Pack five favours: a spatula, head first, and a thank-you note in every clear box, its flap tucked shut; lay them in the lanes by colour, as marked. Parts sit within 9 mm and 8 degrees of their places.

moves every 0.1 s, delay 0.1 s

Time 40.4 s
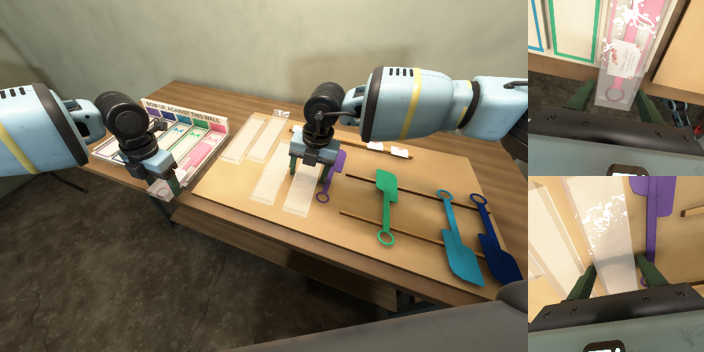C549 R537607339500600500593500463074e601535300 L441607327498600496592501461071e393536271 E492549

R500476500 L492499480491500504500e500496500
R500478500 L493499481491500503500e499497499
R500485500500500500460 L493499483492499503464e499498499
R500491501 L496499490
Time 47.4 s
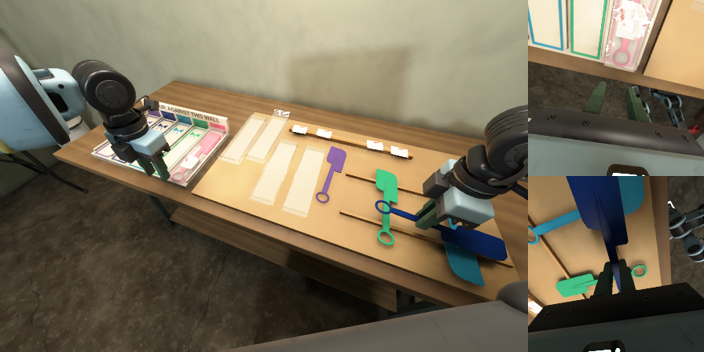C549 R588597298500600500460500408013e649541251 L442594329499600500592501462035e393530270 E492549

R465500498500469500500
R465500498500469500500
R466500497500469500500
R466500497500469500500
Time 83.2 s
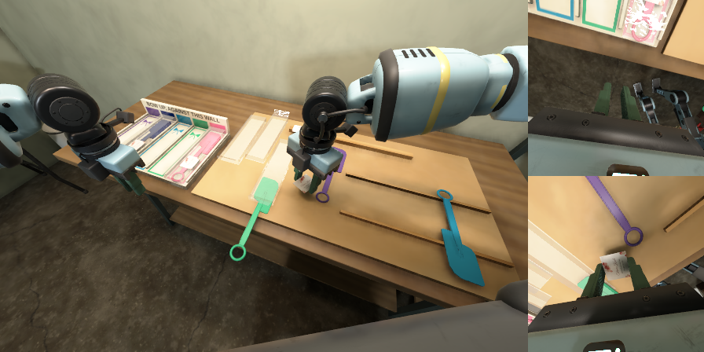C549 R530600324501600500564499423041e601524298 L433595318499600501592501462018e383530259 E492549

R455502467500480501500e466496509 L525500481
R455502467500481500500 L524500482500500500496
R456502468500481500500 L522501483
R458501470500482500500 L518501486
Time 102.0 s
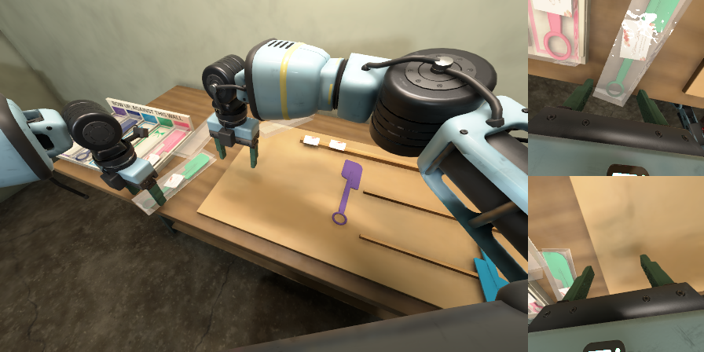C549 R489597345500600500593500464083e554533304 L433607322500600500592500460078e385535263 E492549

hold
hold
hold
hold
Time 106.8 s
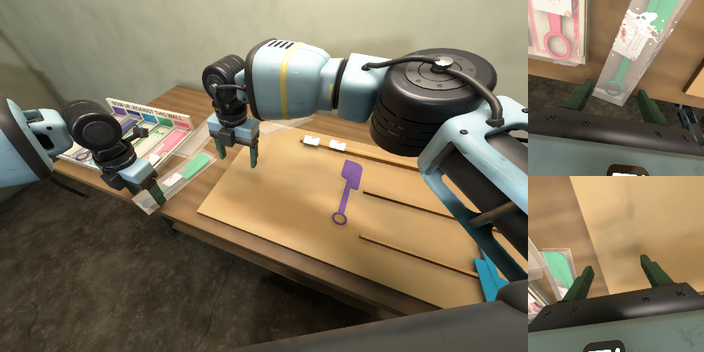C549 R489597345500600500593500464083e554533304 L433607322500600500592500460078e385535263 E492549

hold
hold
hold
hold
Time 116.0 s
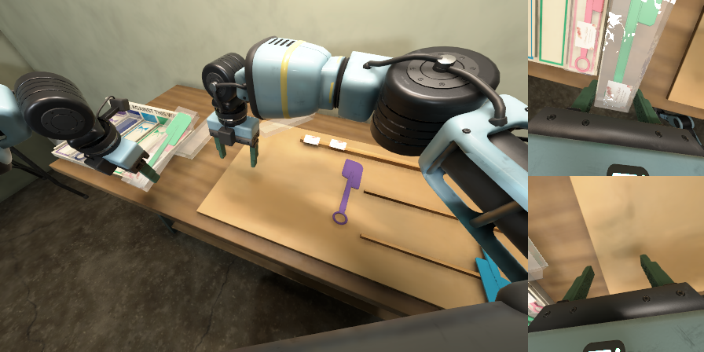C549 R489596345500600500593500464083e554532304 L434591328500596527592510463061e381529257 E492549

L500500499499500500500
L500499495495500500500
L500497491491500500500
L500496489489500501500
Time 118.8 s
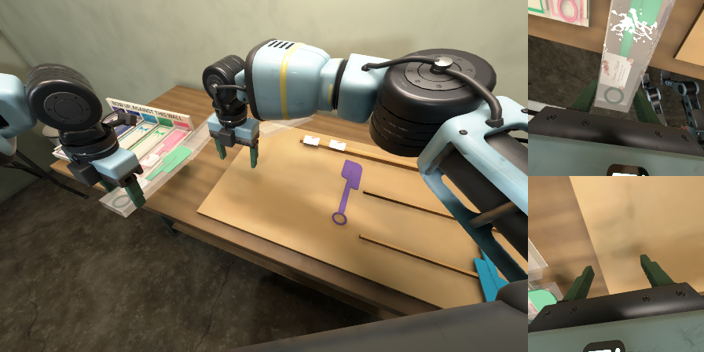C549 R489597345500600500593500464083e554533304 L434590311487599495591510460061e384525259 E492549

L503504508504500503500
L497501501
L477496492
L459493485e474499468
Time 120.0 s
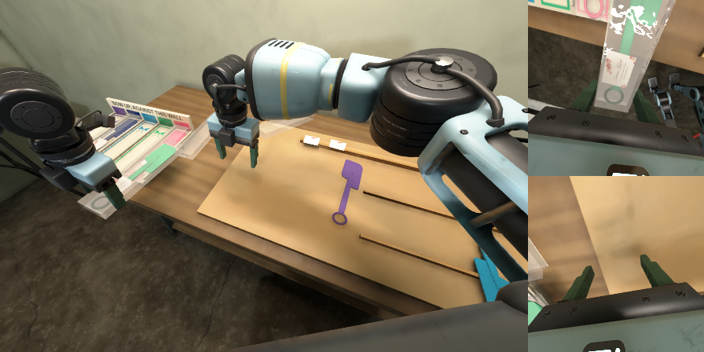C549 R489597345500600500593500464083e554533304 L423589309484599500591515461061e379525253 E492549

L515502506
L520503508
L521504508
L520503507
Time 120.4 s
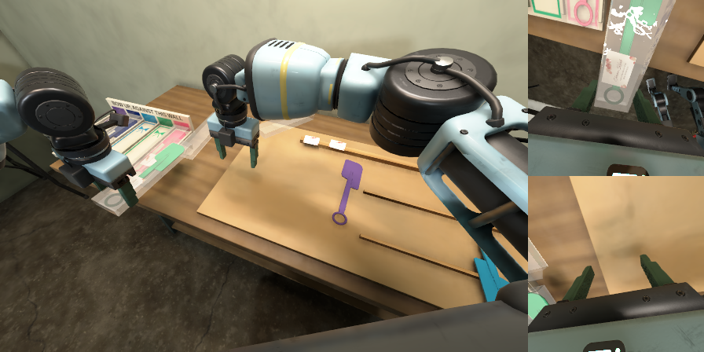C549 R489597345500600500593500464083e554533304 L429590311483599499591515461061e382525257 E492549

L516502506
L509501503501500499500
L499500500
L476496493e485498482
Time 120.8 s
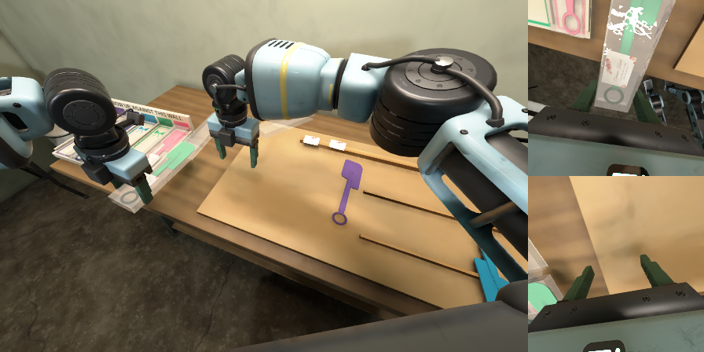C549 R489597345500600500593500464083e554533304 L435591313484599500591515461061e386525262 E492549

L458494487e476499470
L467495489
hold
hold
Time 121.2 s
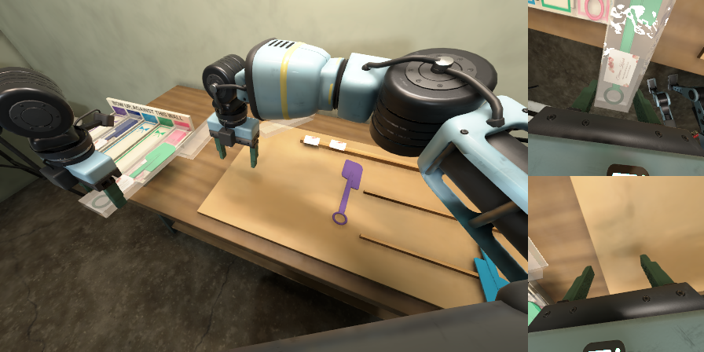C549 R489597345500600500593500464083e554533305 L423589310485599500591514461061e379526253 E492549

hold
hold
hold
L494502506
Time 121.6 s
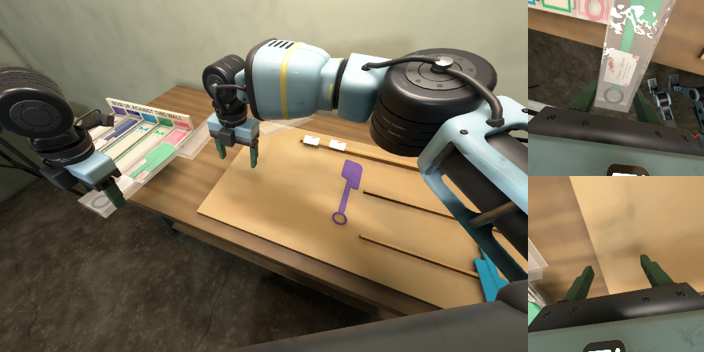C549 R489597345500600500593500464083e554533304 L423589310484599500591515461061e379525253 E492549

L487504513500500498500
L480506520500499497500
L476507524500499496500
L474507527501499496500
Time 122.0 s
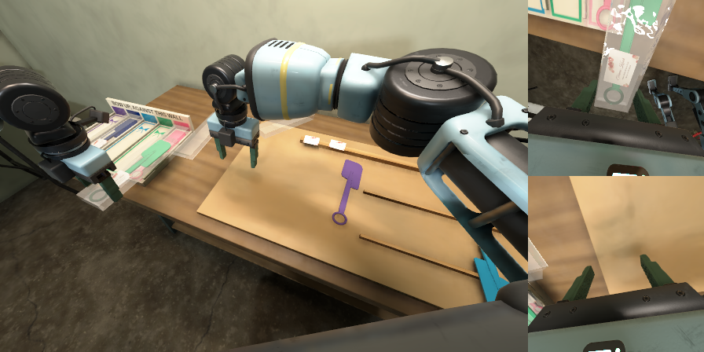C549 R489597345500600500593500464083e554533304 L416591316487599500591512461061e379527253 E492549

L473508528501499496500
L472508529501499496500e505507509
L472508528501499496500e507506512
L473508527501499496500e508505511
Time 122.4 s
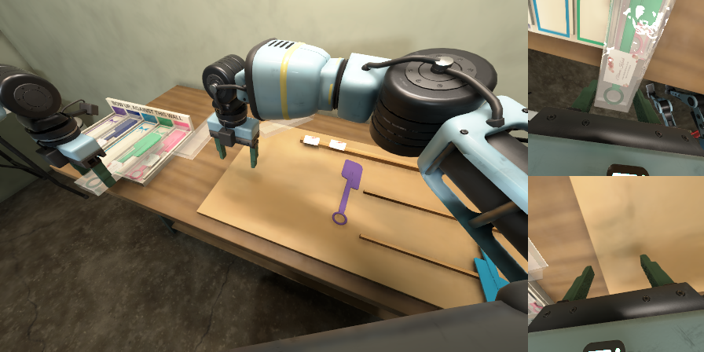C549 R489597345500600500593500464083e554533304 L405595328494600500593506463061e380531256 E492549

L477507524501499497500
L481506519500499498500
L487503514501500498500
L493502507
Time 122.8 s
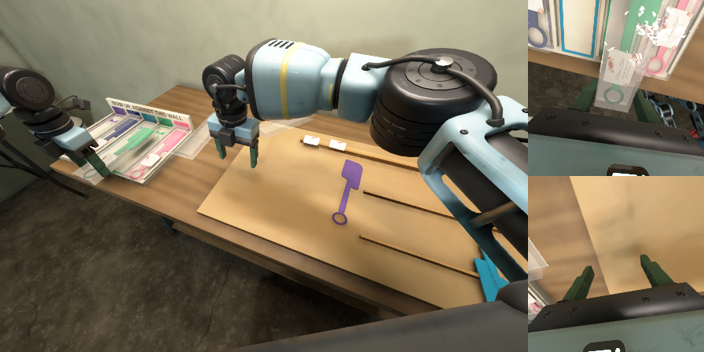C549 R489597345500600500593500464083e554533304 L395598338499600500593501464061e384534262 E492549

hold
hold
L500499500
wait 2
L500508500
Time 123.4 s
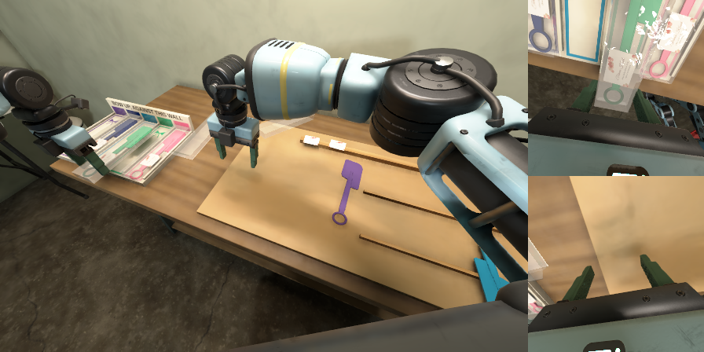C549 R489597345500600500593500464083e554533304 L395598339499600500593501463061e384534262 E492549

L500516500
L500519500
L500517500
L500512500
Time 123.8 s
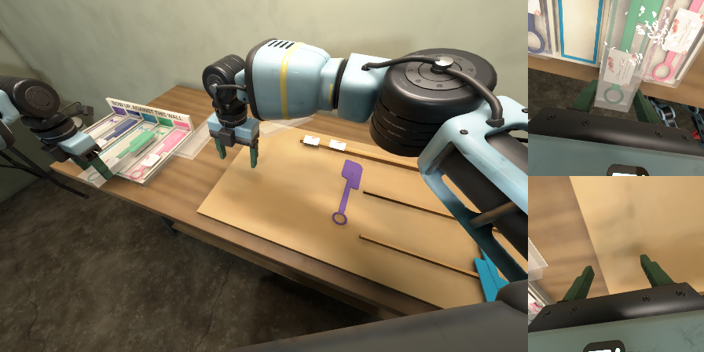C549 R489597345500600500593500464083e554533304 L395603339499600500593501463061e384537262 E492549

L501507500500500500510
L501503500499500500500
hold
hold
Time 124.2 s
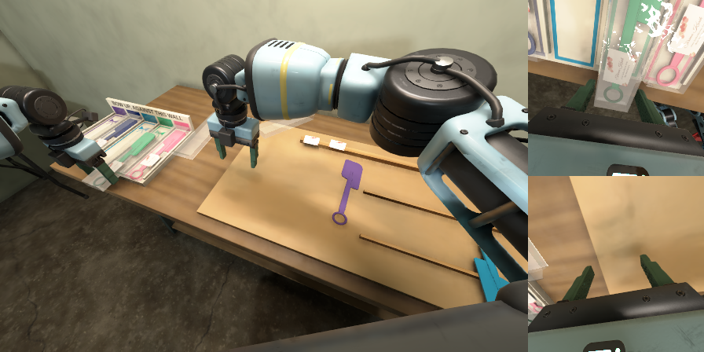C549 R489597345500600500593500464083e554533304 L395607339499600500593501464071e385539263 E492549

hold
hold
hold
hold
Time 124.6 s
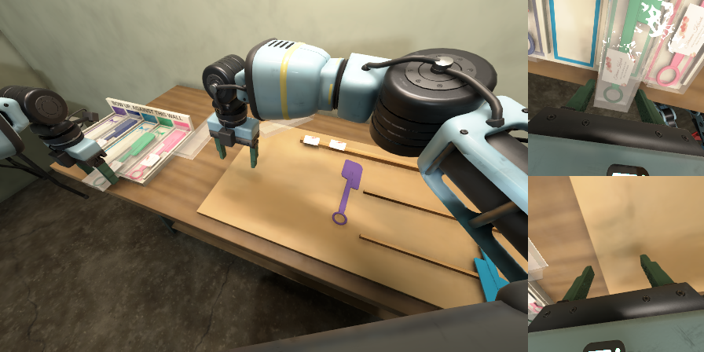C549 R489597345500600500593500464083e554533304 L395607339499600500593501464071e385539263 E492549

hold
hold
hold
hold
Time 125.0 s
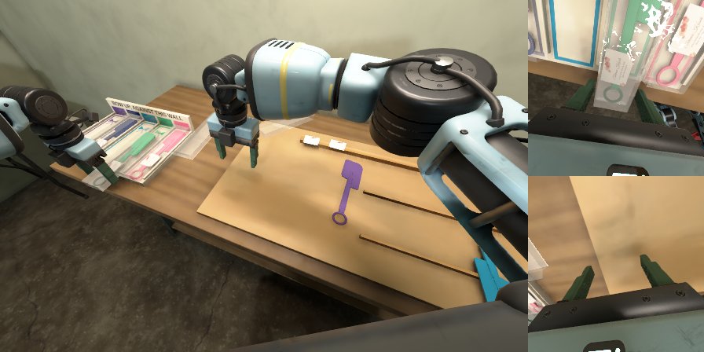C549 R489597345500600500593500464083e554533304 L395607339499600500593501464071e385539263 E492549

hold
hold
hold
hold
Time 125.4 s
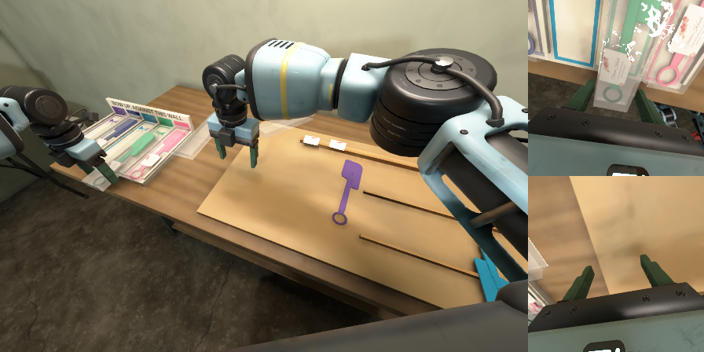C549 R489597345500600500593500464083e554533304 L395607339499600500593501464071e385539263 E492549

hold
hold
hold
hold
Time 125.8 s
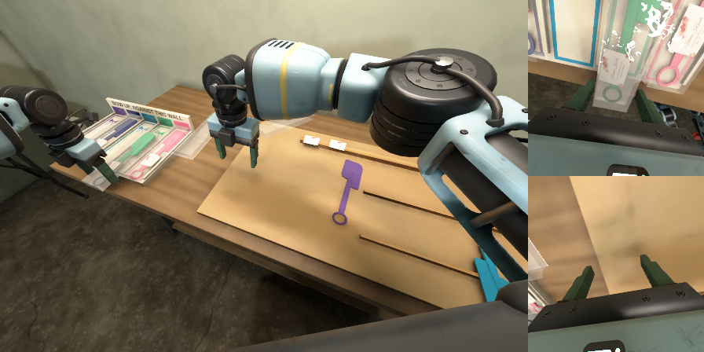C549 R489597345500600500593500464083e554533304 L395607339499600500593501464071e385539263 E492549

hold
hold
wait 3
L499500497499500500500
L495499487494500502500
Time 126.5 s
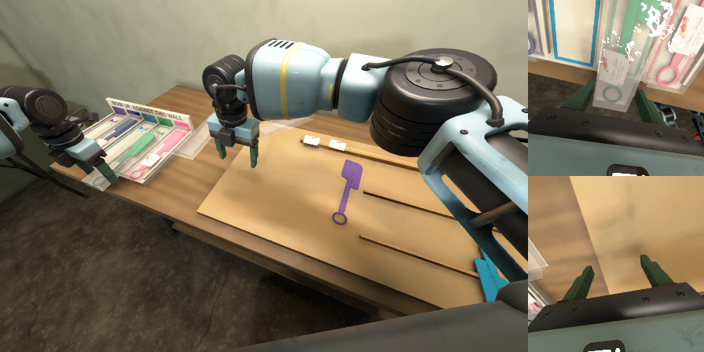C549 R489597345500600500593500464083e554533304 L395607338499600499593501464071e385539263 E492549

L491499476489500504500
L489498472487500505500e498495496
L490499473488500505500e498495497
L494499484493500503500e499495498
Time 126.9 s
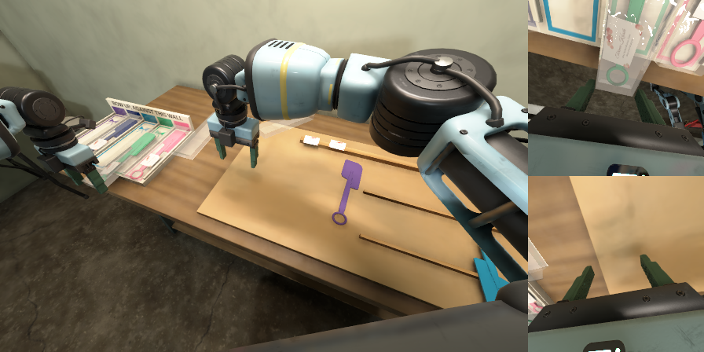C549 R489597345500600500593500464083e554533304 L391606329493599485593501464071e384538262 E492549

Le500500501
hold
L500500500500500500464
hold
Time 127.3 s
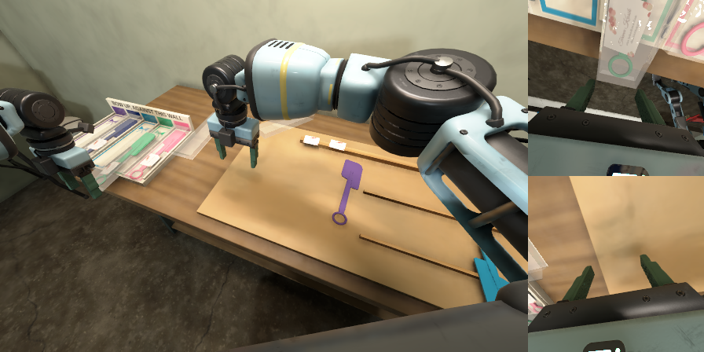C549 R489597345500600500593500464083e554533304 L390606326491598481593501464071e384537261 E492549

hold
hold
hold
hold
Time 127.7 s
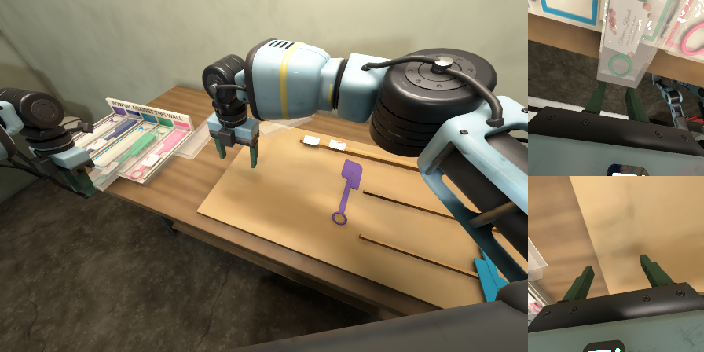C549 R489597345500600500593500464083e554533304 L390606326491598481593501464035e383537261 E492549

L501500501
R502501502 L502501504
R504501505499499500500 L503501508
R505502507499498500500 L505501514503500498500
R505502507500498500500 L507500519507500497500
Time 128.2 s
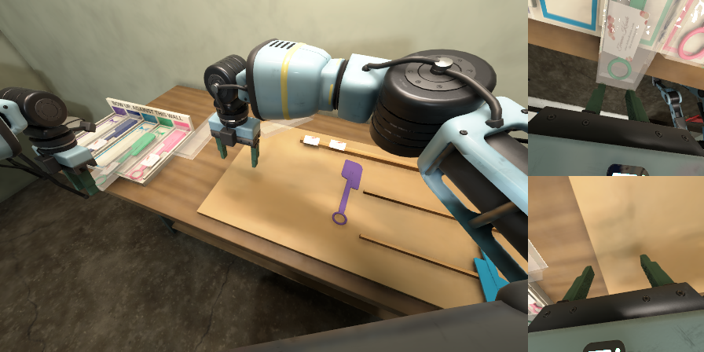C549 R490597346500600500593500464083e554533305 L390606328491598481593501464035e385537263 E492549

R506501507 L508501521508500497500
R506501508500498500500 L508501521509500497500
R507502509500497500500 L507501518508500497500
R507503510 L505500515506500498500
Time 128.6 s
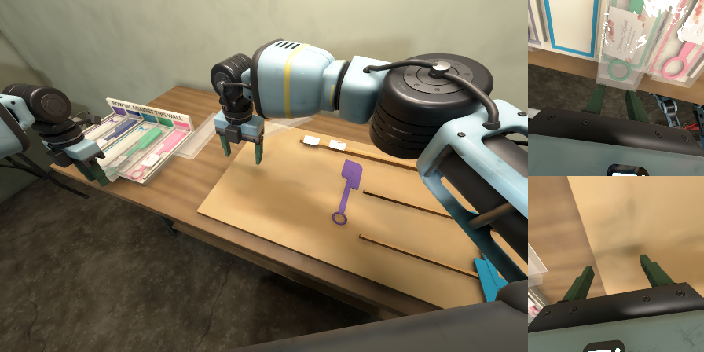C549 R492598350500600500594500467083e554534305 L394606336496600491593501464035e387539265 E492549

R508503510500498500500 L504500512505500498500
R508503510500497500500 L503500509504500499500
R507502509 L500496500e497493495
R506501508500498499500 L498489493501500500500
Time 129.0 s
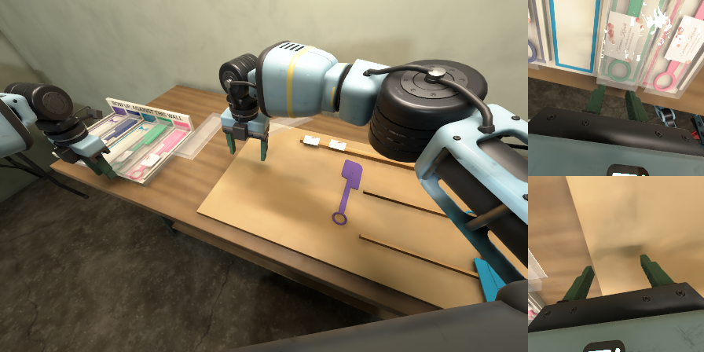C549 R496599354500600500596500471083e555536305 L396606342499600499593501464035e387538265 E492549

R505501507 L497480492
R504501506500499500500 L497474494
R504502506500499500500 L499475497
R504502505500499500500 L500482498
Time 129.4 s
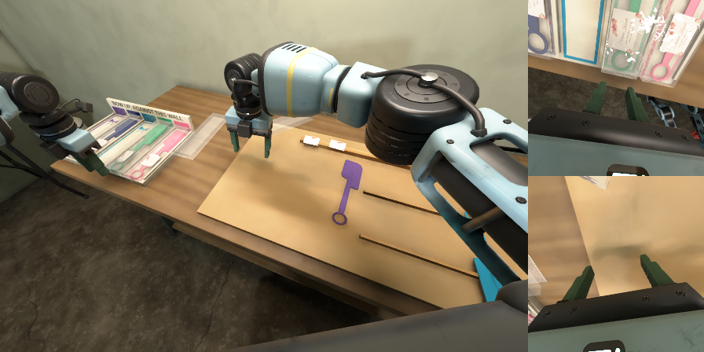C549 R498600357501600499596499473083e554537305 L395599339499600500593501464035e385535263 E492549

R502501503 L499490499
hold
hold
hold
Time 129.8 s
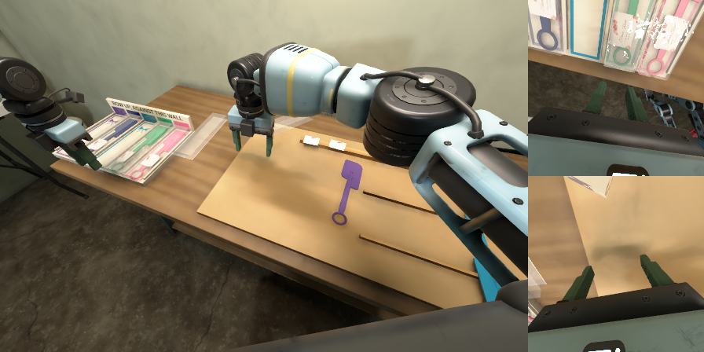C549 R499600358501600499596499473083e553538305 L394594339499600500593501464035e384533262 E492549

hold
hold
R500500499
hold
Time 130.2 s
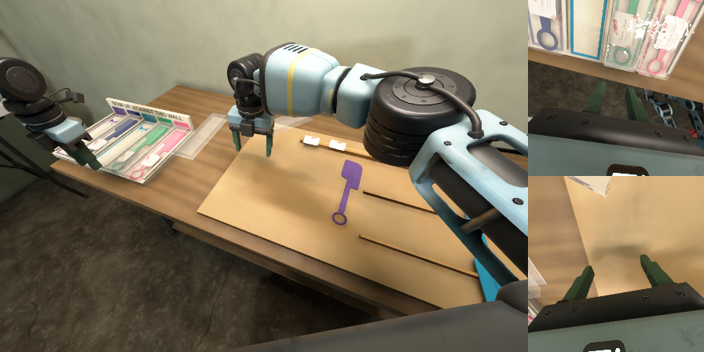C549 R499600358501600499596499473083e553538305 L394594339499600500593501464035e384533262 E492549

hold
hold
hold
hold
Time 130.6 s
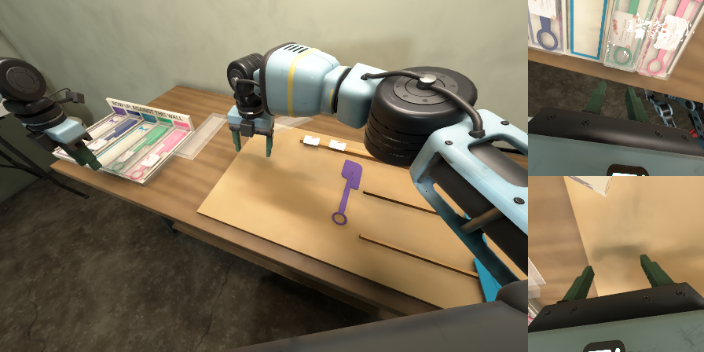C549 R499600358501600499596499473083e553537305 L394594339499600500593501464035e384533262 E492549

hold
hold
hold
hold
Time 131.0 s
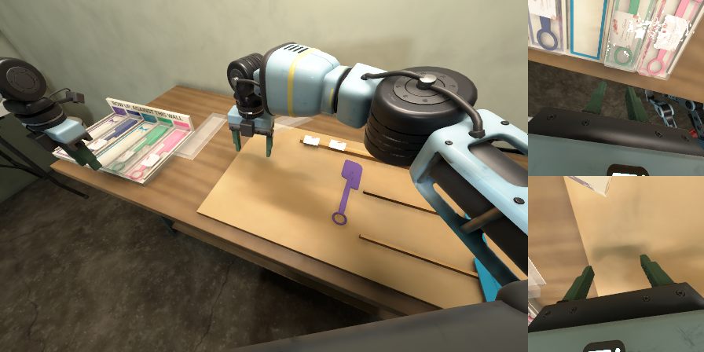C549 R499600358501600499596499473083e553537305 L394594339499600500593501464035e384533262 E492549

hold
B503503499
B508508498
B514513497
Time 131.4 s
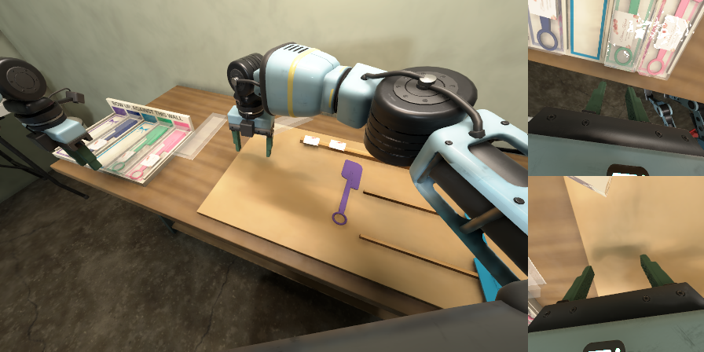C549 R499600358501600500596499473083e553538305 L394594339499600500593501464035e384533262 E492549

B519518496
B524523495
B529528494
B532531493
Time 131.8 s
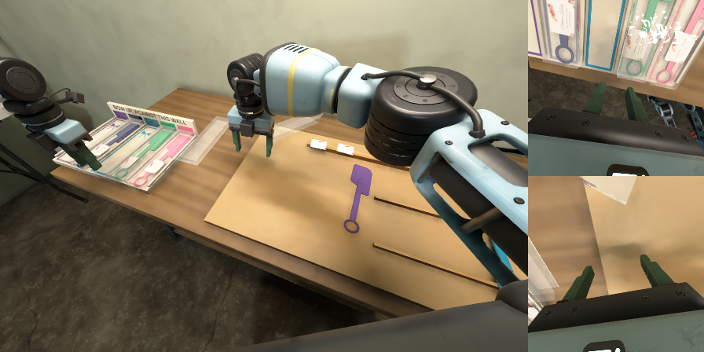C549 R499600358501600500596499473083e553537305 L394594339499600500593501464035e384533262 E492549

B535534492
B537535492
B538536492
B538536492
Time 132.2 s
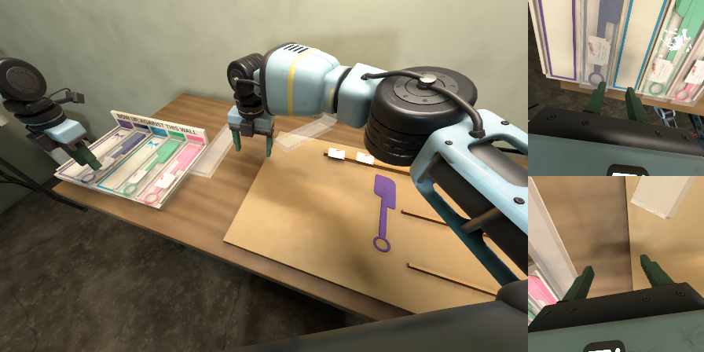C549 R499600358501600500596499473083e553537305 L394594339499600500593501464035e384533262 E492549

B537536491
B536535492
B533532493
B530528494
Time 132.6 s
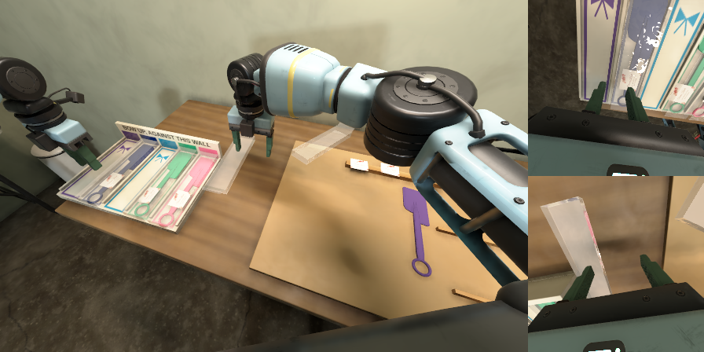C549 R499600358501600499596499473083e554537305 L394594338499600500593501464035e385533262 E492549

B526525494
B521520495
L501499499 B516515496
B511510498
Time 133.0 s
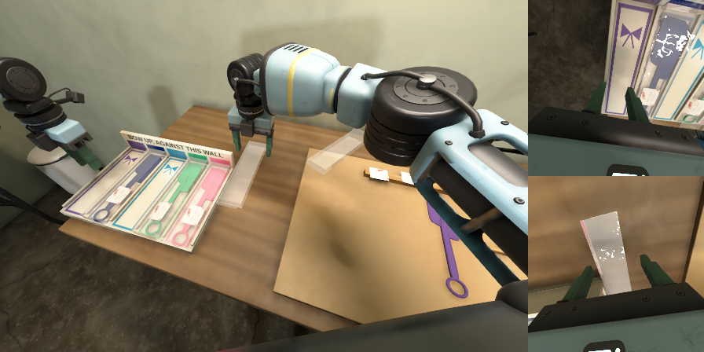C549 R499600358501600499596499473083e554537304 L395594338499600500593501464035e385533262 E492549

hold
hold
hold
hold
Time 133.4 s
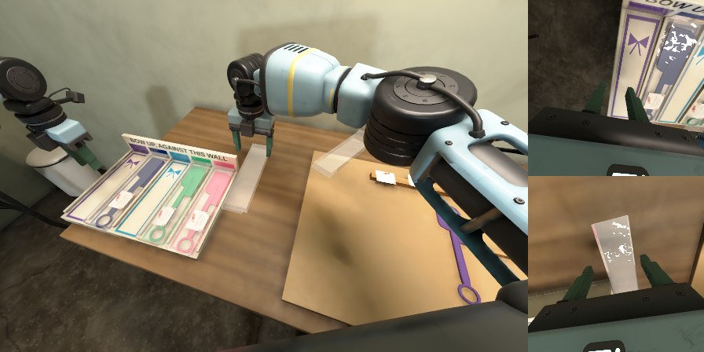C549 R499600358501600499596499473083e554537305 L395594338499600500593501464035e385533262 E492549

hold
hold
hold
hold
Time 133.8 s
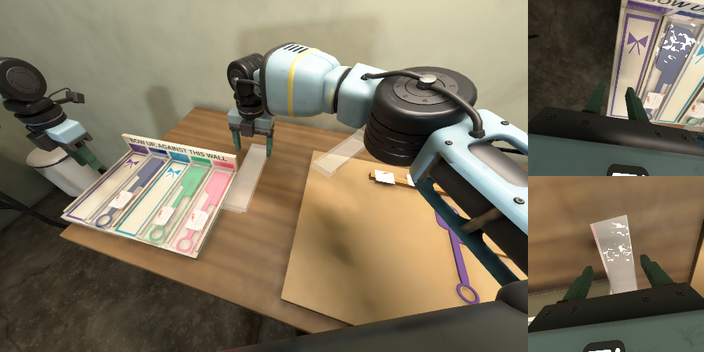C549 R499600358501600499596499473083e554537305 L395594338499600500593501464035e384533262 E492549

hold
hold
hold
hold
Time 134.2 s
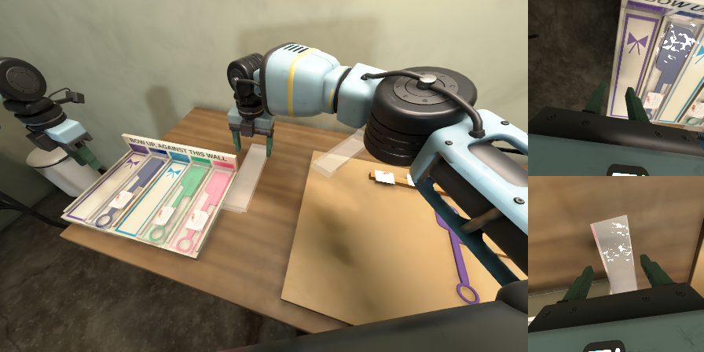C549 R499600358501600499596499473083e553537305 L394594338499600500593501464035e384533262 E492549

hold
hold
hold
hold
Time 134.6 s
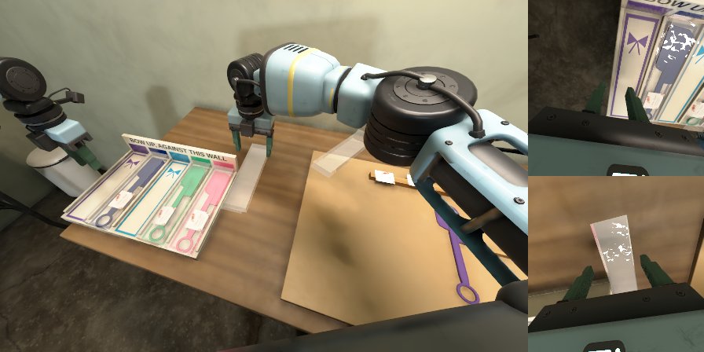C549 R499600358501600499596499473083e553537305 L394594338499600500593501464035e384533262 E492549

hold
hold
hold
hold
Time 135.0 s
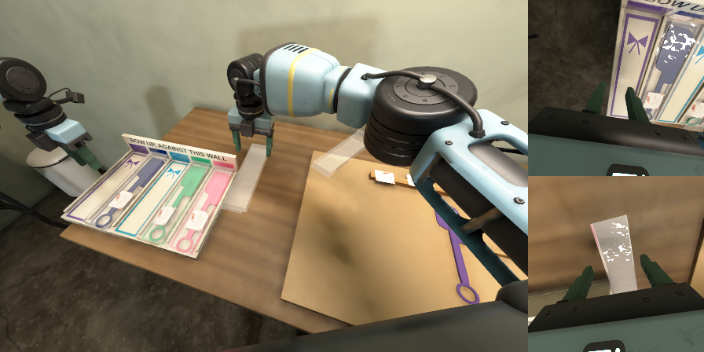C549 R499600358501600499596499473083e553537305 L394594338499600500593501464035e384533262 E492549

hold
hold
hold
hold
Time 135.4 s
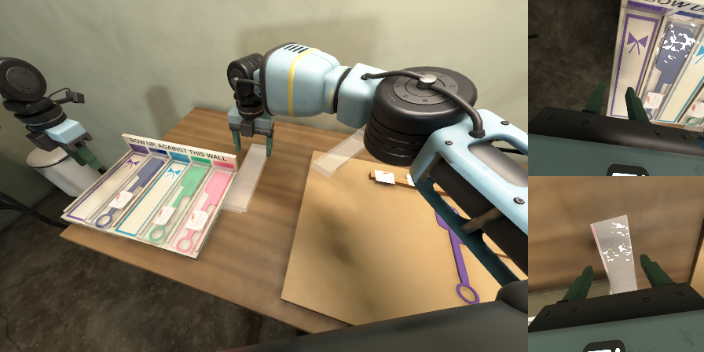C549 R499600358501600499596499473083e553537305 L394594338499600500593501464035e384533262 E492549

hold
hold
hold
hold
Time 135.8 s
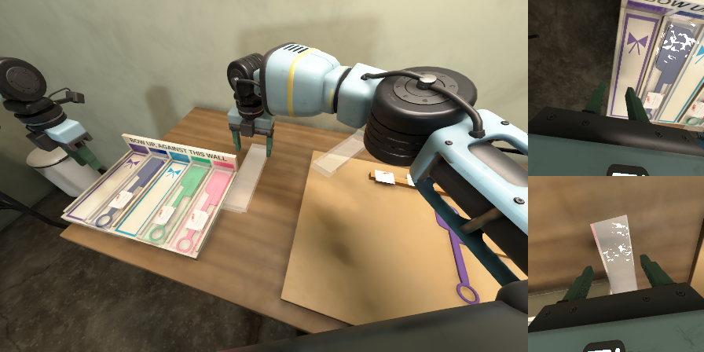C549 R499600358501600499596499473083e553537305 L394594338499600500593501464035e384533262 E492549

hold
hold
hold
hold
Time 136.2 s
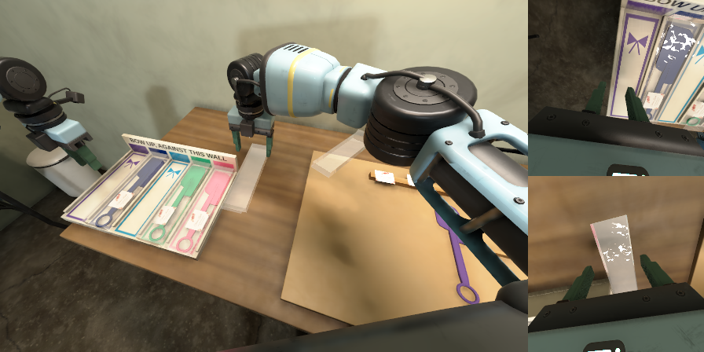C549 R499600358501600499596499473083e553537305 L394594338499600500593501464035e384533262 E492549

hold
hold
hold
hold
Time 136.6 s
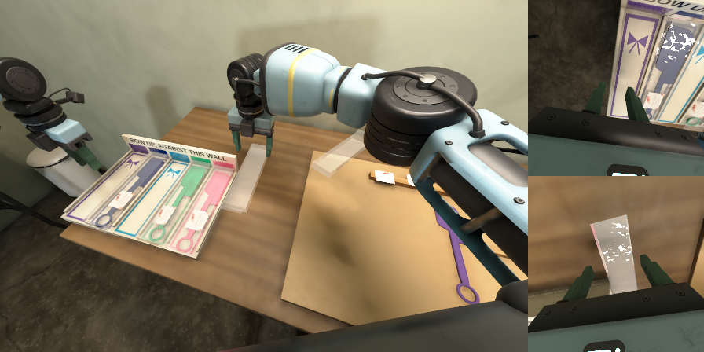C549 R499600358501600499596499473083e553537305 L394594338499600500593501464035e384533262 E492549

hold
hold
hold
hold
